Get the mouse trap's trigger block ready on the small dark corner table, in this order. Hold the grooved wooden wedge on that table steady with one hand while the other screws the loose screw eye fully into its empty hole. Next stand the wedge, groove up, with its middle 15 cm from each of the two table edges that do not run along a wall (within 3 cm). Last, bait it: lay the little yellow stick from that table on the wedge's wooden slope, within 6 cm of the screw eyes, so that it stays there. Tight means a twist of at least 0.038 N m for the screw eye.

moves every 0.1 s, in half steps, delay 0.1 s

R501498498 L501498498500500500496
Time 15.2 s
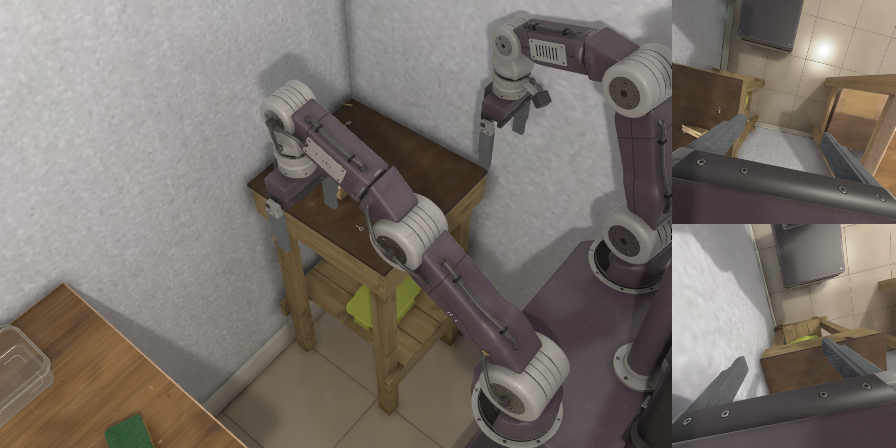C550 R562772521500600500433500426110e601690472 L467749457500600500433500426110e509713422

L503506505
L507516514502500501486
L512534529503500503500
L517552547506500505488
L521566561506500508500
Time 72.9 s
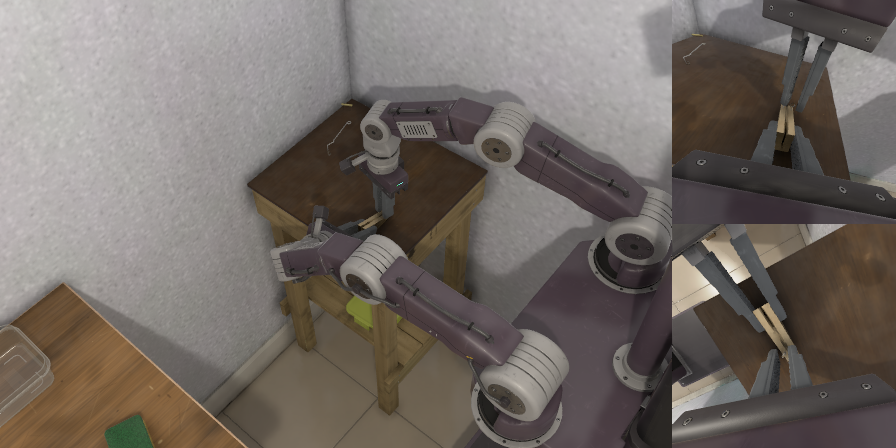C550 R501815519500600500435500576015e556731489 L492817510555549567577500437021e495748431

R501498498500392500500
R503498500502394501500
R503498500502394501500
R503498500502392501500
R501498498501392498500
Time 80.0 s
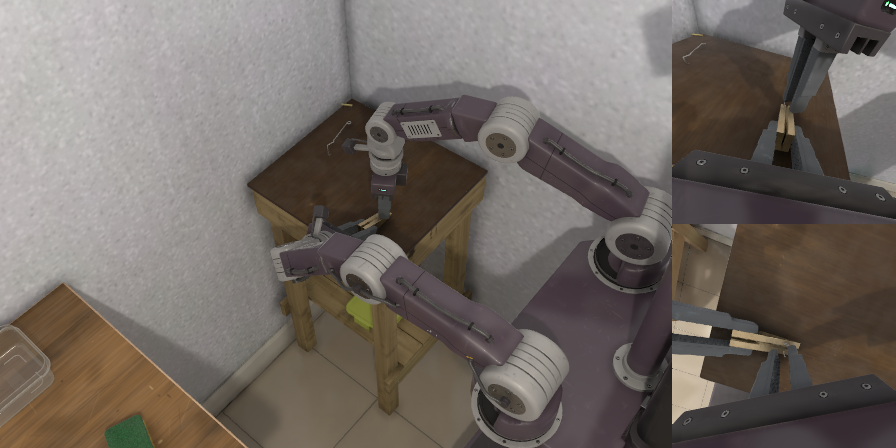C550 R501815519496600502506498600015e557727488 L492817510555549567577500437021e496748431

R500498500506392500500
R501498498506392500500
R503498500506394500500
R503498500507394498500
R503498500507392498500
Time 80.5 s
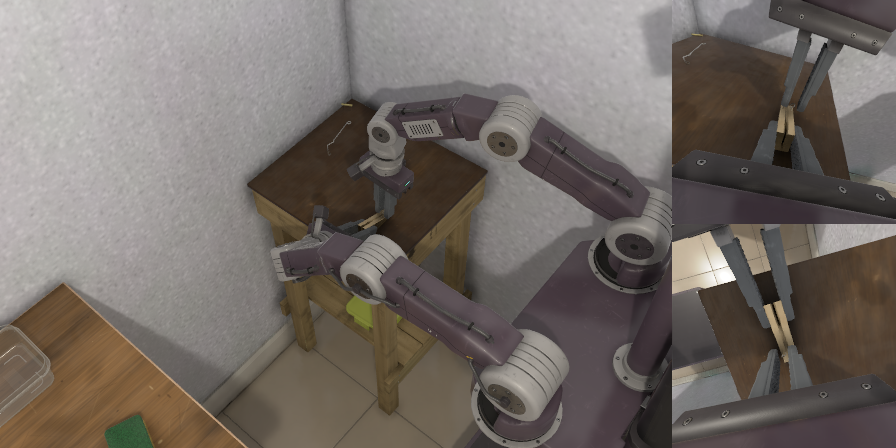C550 R501815519495600503422494562015e557726488 L492817510555549567577500437021e496748431

R501498498505392497500
R501500498505392497500
R503500500507392498500
R503498500507392498500
R503498500508394497500
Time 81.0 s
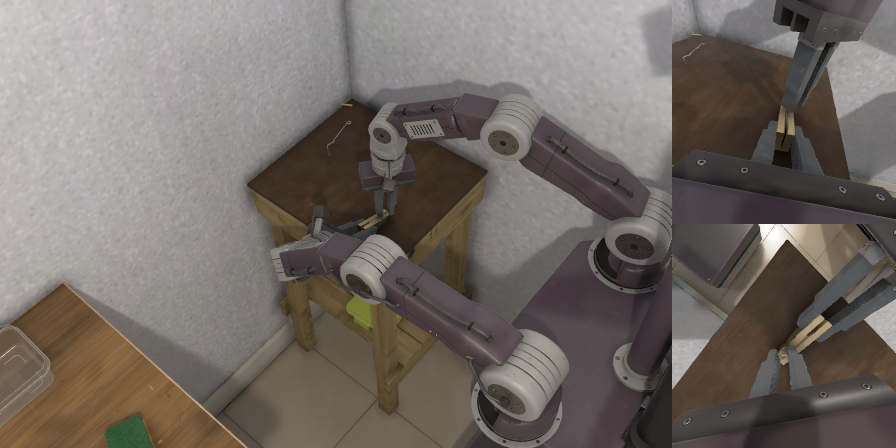C550 R501815519494600503408496460015e558725487 L492817510555549567577500437021e495748431

R500500500508394497500
R500500500508392497500
R501498498508392497500
R503498500508394497500
R503498500508394497500
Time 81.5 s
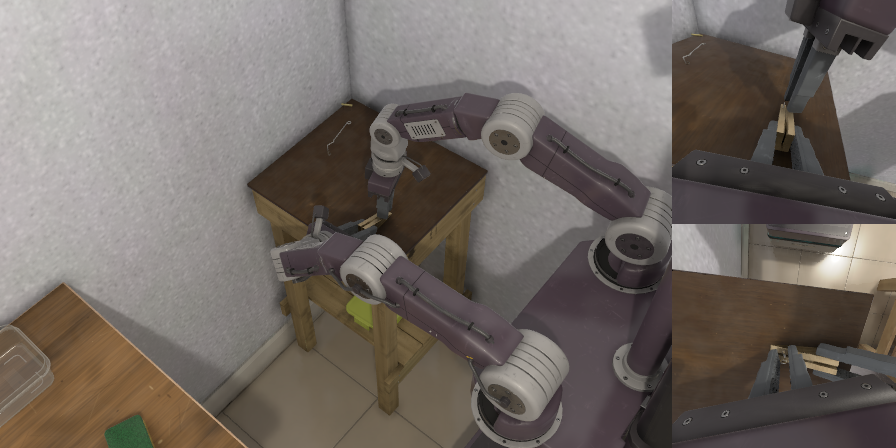C550 R501815519493600505480503402015e558724487 L492817510555549567577500437021e495748431

R502498501508392497500
R501498498508392497500
R501500498511394496500
R501500498511394496500
R501498498511392496500
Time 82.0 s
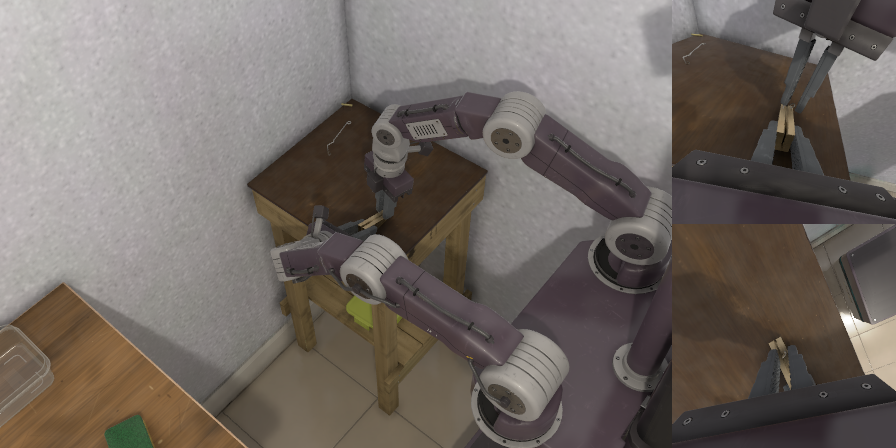C550 R501815519492600505562509422015e559723487 L492817510555549567577500437021e495748431

R502498501510392495500
R503498500510394495500
R503500500511394496500
R501500498511392496500
R500498500511392496500
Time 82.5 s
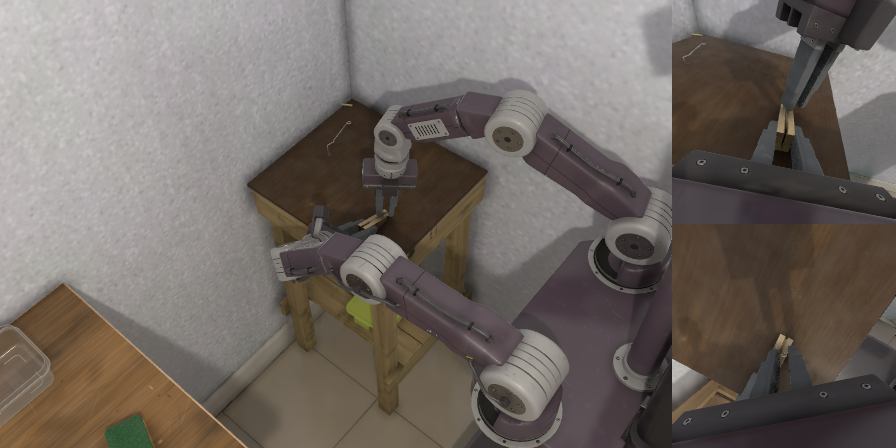C550 R501815519490599506598509518015e559722486 L492817510555549567577500437021e496748431

R500498500512394495500
R501498498512400495500
R501498498507436498500
R503498500503476500500
R502498501500496500500
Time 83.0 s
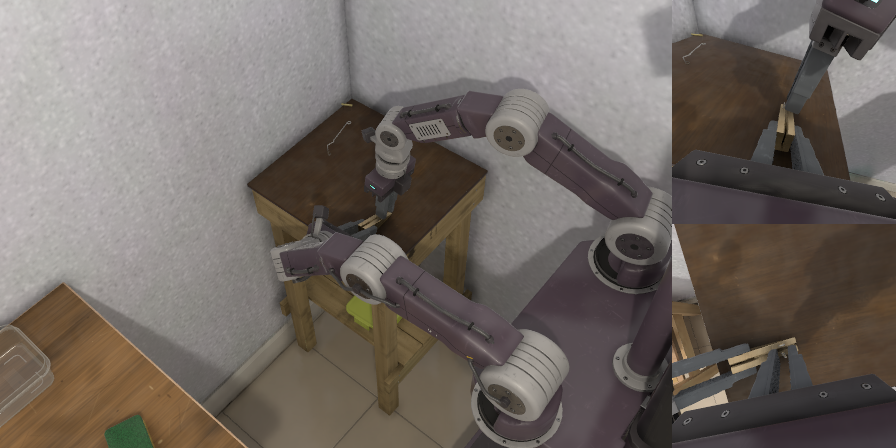C550 R501815519489599506565502576015e560721486 L492817510555549567577500437021e496748431

hold
hold
hold
R503498497
R501498496500500500485
hold
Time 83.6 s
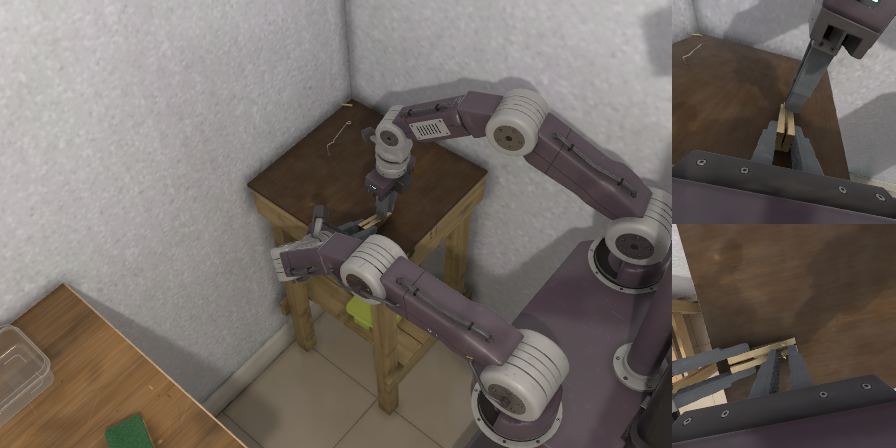C550 R501815519489599506565502576015e560721486 L492817510555549567577500436021e496748431

hold
hold
R501500498500508500500
R501500498495544503500
R501500498490582505500
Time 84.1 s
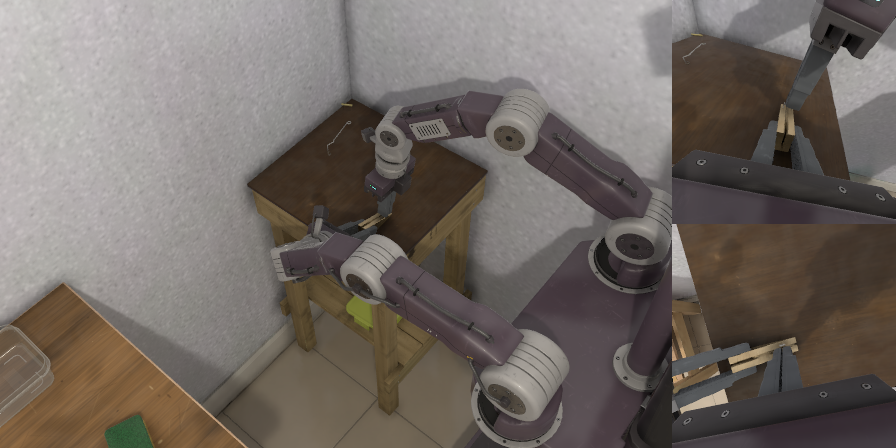C550 R501815519489599507567502574001e560721486 L492817510555549567577500436021e495748431

R501500498489602506500
R501500498489606506500
R501500498488606508500
R501500498488608508500
R501500498489608506500
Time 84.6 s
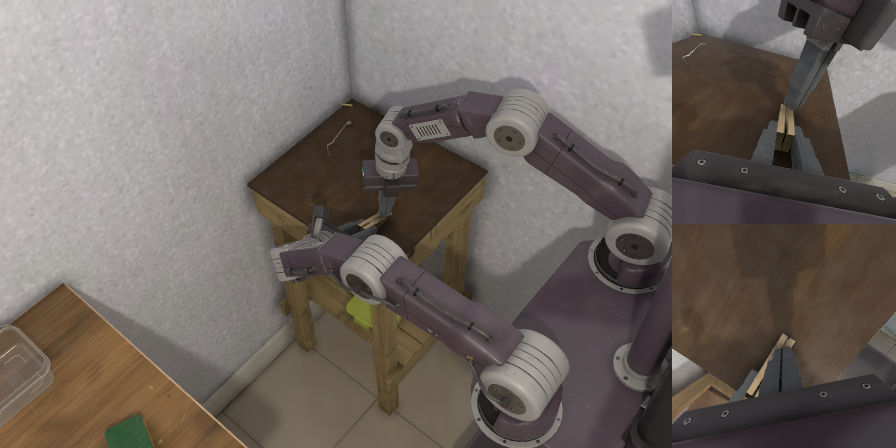C550 R501815519489599507599512489001e560721486 L492817510555549567577500436021e495748431

R501500498488606505500
R501500498488606508500
R500500500488608508500
R500500500488608508500
R500500500488608508500
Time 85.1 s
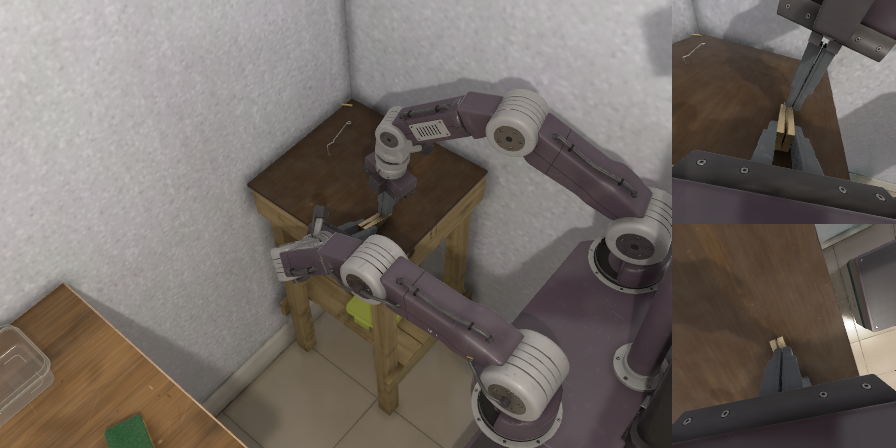C550 R501815519490599507554511416001e560722486 L492817510555549567577500436021e495748431

R501500498488606508500
R501500498489606506500
R501500498489606506500
R501500498489608506500
R501500498488608508500
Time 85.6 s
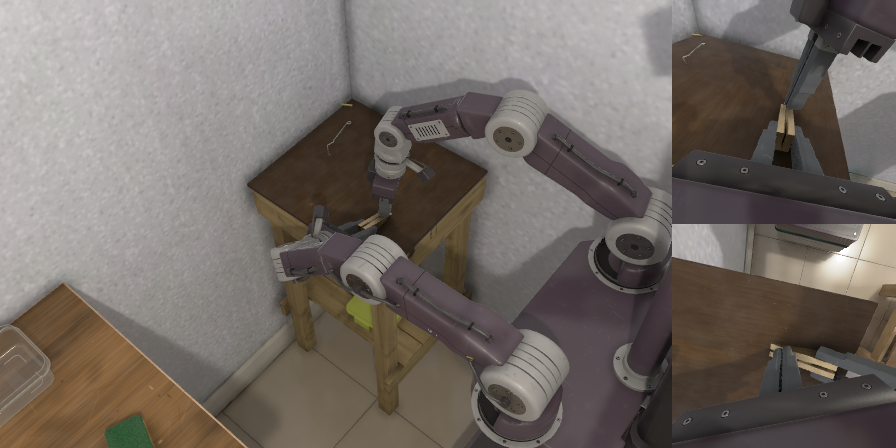C550 R501815519490599507453501412001e559722486 L492817510555549567577500436021e495748431

R501500498488608508500
R501500498488606508500
R501500498489606506500
R501500498489606506500
R501500498488608508500
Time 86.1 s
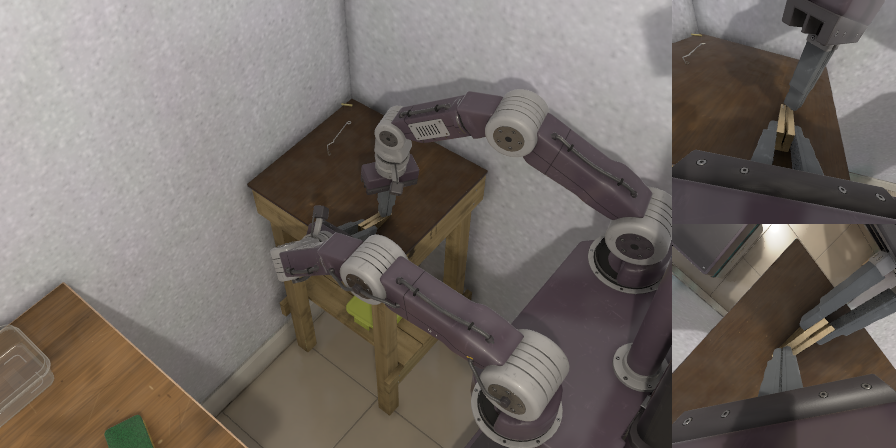C550 R501815519490599506402492480001e559722486 L492817510555549567577500436021e495748431

R501500498488608508500
R501500498488608508500
R500500497488606508500
R501500498488606508500
R500500500488606508500
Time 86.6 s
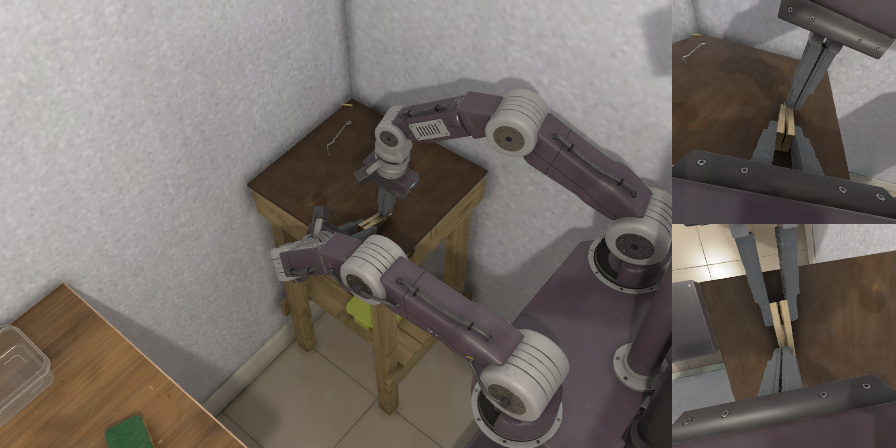C550 R501815519490599506429488569001e560722486 L492817510555550567577500436021e495748431

R500500500489608506500
R500500500489608506500
R500500500489600506514
R500500500493564505500
hold
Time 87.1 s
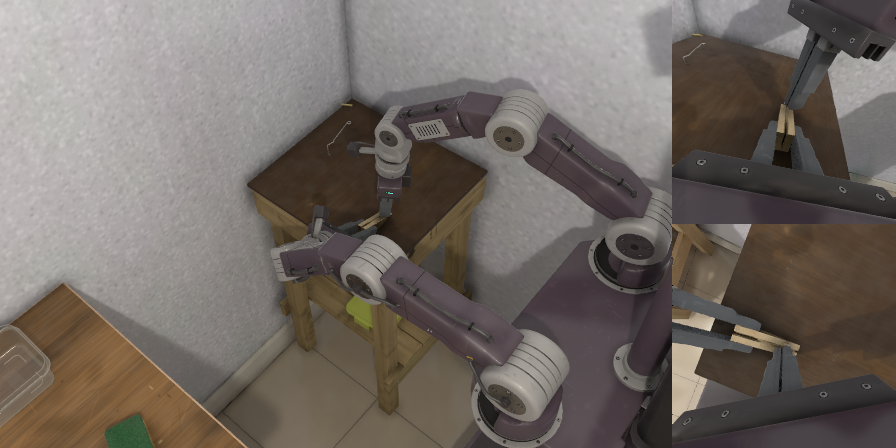C550 R501815519490599506522497598015e559722486 L492817510555549567577500436021e495748431

R501498498502504501500
hold
hold
hold
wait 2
R503500500504458498500
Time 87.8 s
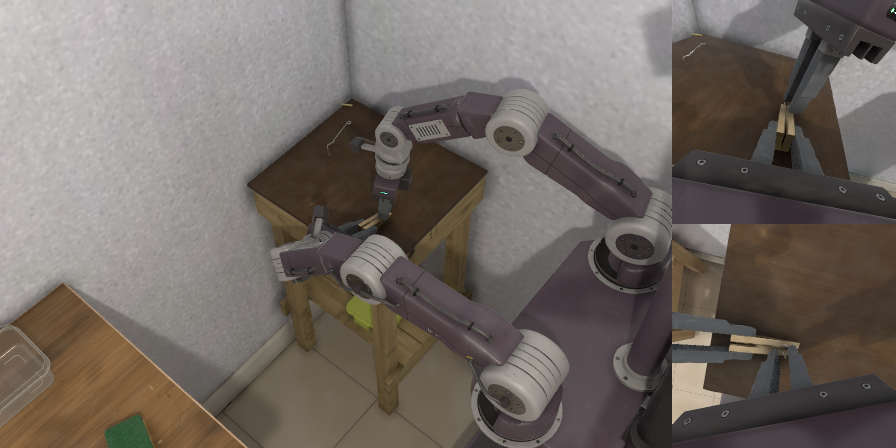C550 R501815519489599507527496596015e560722486 L492817510555549567577500436021e495748431

R503500500510414495500
R502498501512394495500
R501498498512394495500
R501500498511394494500
R501500498512392492500
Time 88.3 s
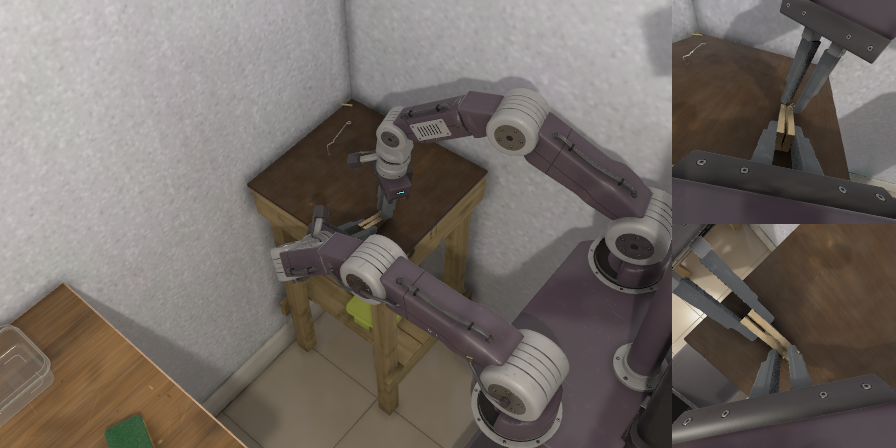C550 R501815519488599507460489591015e560721486 L492817510555549567577500436021e495748431

R503500500514392493500
R503498500512394495500
R503498500514394493500
R500498500514394493500
R500498500514394493500
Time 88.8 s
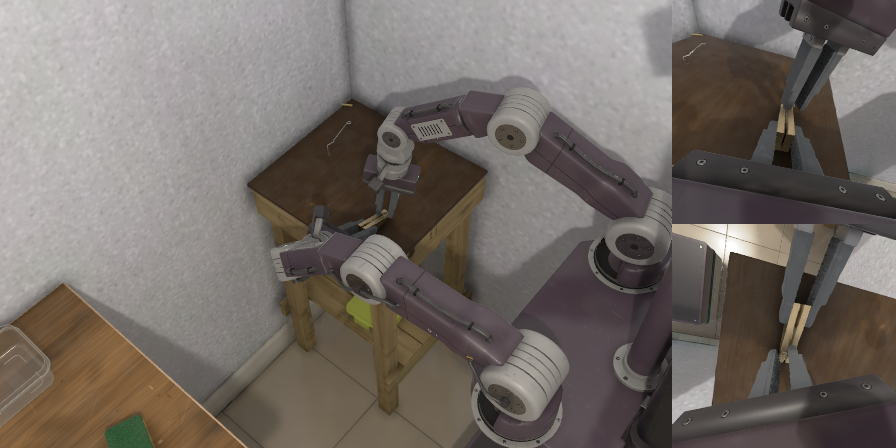C550 R501815519488599507401487508015e560721486 L492817510555549567577500436021e495748431

R501498498514394493500
R503500500515394495500
R503500500517392493500
R502498501515394492500
R501498498515394492500
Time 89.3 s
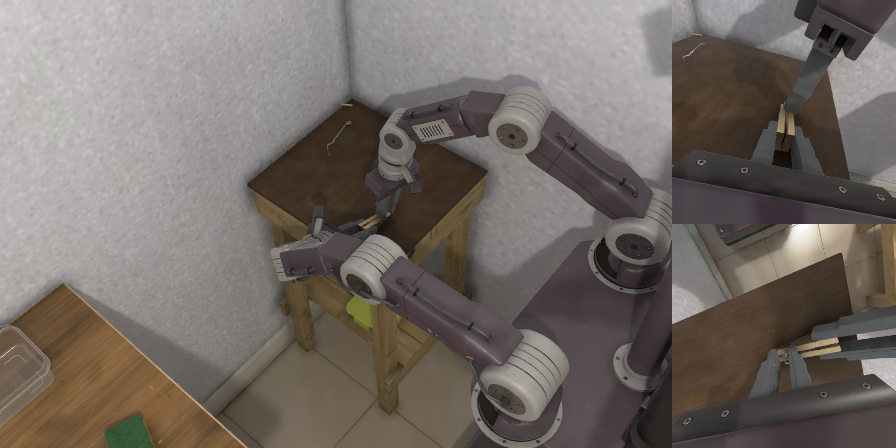C550 R501815519487599508430496429015e561720486 L492817510555549567577500436021e495748431

R501498498517394493500
R500498500517394493500
R502500501516394490500
R502500501516394490500
R501498498518394492500
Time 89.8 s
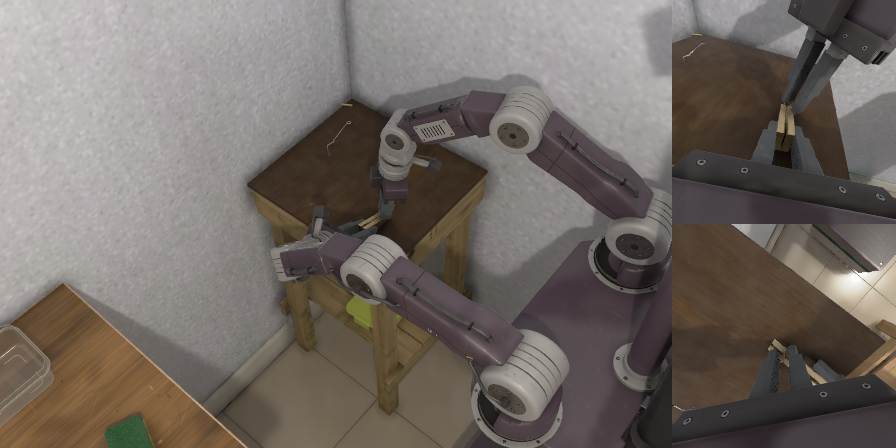C550 R501815519486599509518511402015e561719485 L492817510555549567577500436021e495748431

R501498498517394493500
R501498498517394493500
R503500500518394492500
R503498500518394492500
R500498500518394492500
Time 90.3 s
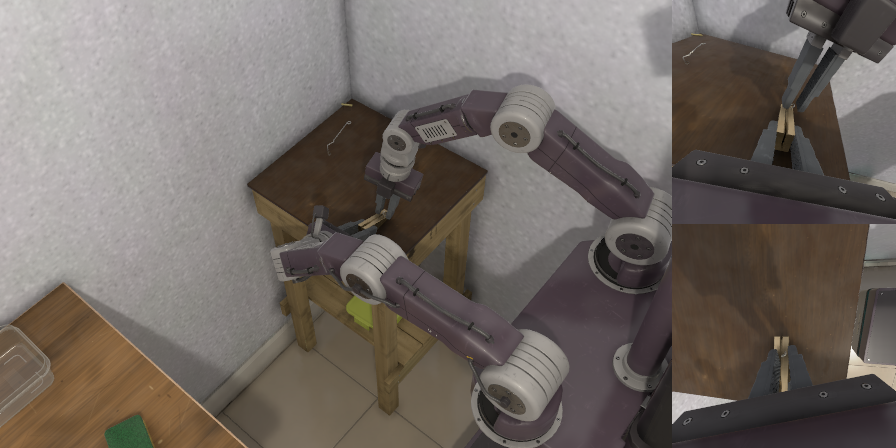C550 R501816519484598510590518461015e561718485 L492817510555549567577500436021e496748431

R500498500518394492500
R501500498519394490500
R503498500519394490500
R503498500518402492500
R502498501511438496500
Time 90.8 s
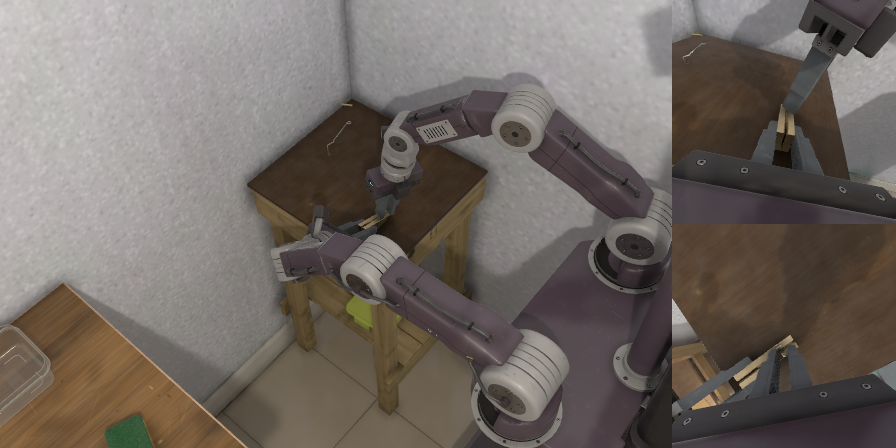C550 R501815519483598510583508554015e562718485 L492817510555549567577500436021e496748431

R500500500504476498500
hold
R501498498500500500500
R501498498
hold
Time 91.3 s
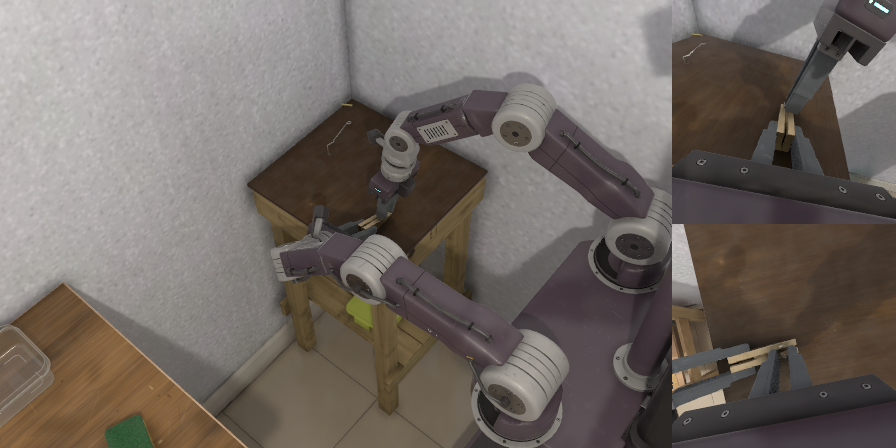C550 R501815519483598510565504576015e562718485 L492817510555549567577500436021e496748431

R501498498
R501496498500500500485
hold
hold
hold
